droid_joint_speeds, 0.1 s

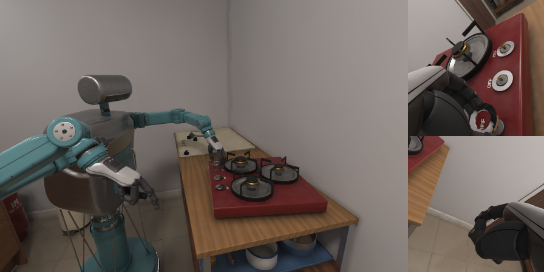R joints 124 102 -81 130 -97 85 -144, 403 -440 233, 0 0 -100, 99 -17 0, 0, tips 32 78 95, 29 110 121, 5 40 64. L joints 102 34 -90 90 80 -53 14, 613 84 109, 1 0 -100, -71 71 -1, 39, tips 15 -19 124, 21 -74 125, 4 -72 125. Torso joints 195. Base. Camera 626 -828 529, -7 95 -29, 100 6 -5

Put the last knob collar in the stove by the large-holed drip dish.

[0.00, 0.01, 0.01, 0.00, 0.01, 0.00, -0.01, 1.00, 0.000, 0.000, 0.000, 0.000, 0.000, 0.000, 0.000, 0.000, 0.000, -0.09, -0.02, -0.14, -0.04, -0.10, 0.18, 0.03, 0.75, 0.000, 0.000, 0.000, 0.000, 0.000, 0.000, 0.000, 0.000, 0.000, -0.001, 0.000, 0.000, 0.00]
